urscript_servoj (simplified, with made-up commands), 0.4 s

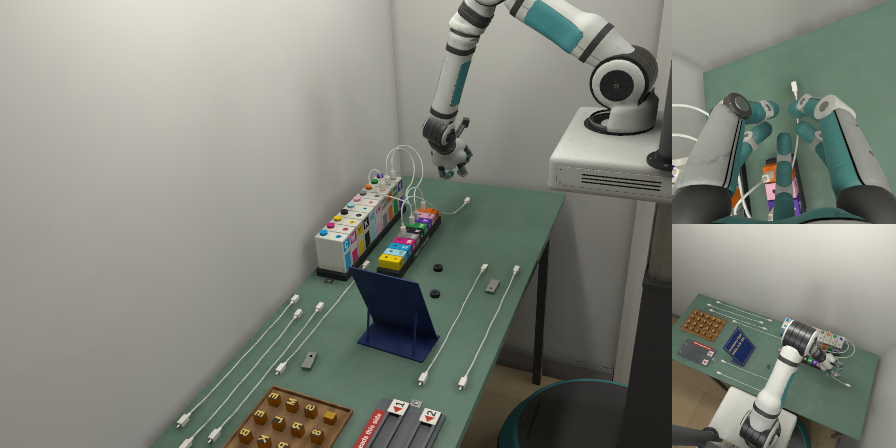R joints 6 49 114 96 -42 142, 523 -217 976, 7 -68 -73, -31 68 -67, 28, tips 0 -22 146, 21 -7 146, 13 18 146, -13 18 146, -21 -7 146. Torso joints 866. Base. Camera -80 1467 1775, 46 -75 -48, -87 -48 -10
servoj([0.1030, 0.8529, 1.9970, 1.6737, -0.7404, 2.4810])
rq_move(210)
set_thumb([0.000, -0.022, 0.146])
set_index([0.021, -0.007, 0.146])
set_middle([0.013, 0.018, 0.146])
set_ring([-0.013, 0.018, 0.146])
set_little([-0.021, -0.007, 0.146])
set_torso([0.866])
set_base([0.000, 0.000, 0.0000])

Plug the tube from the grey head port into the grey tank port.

servoj([0.1411, 0.9466, 1.8995, 1.7684, -0.7141, 2.6490])
rq_move(209)
set_index([0.020, -0.007, 0.146])
set_little([-0.021, -0.007, 0.147])
set_base([0.000, 0.000, -0.0001])
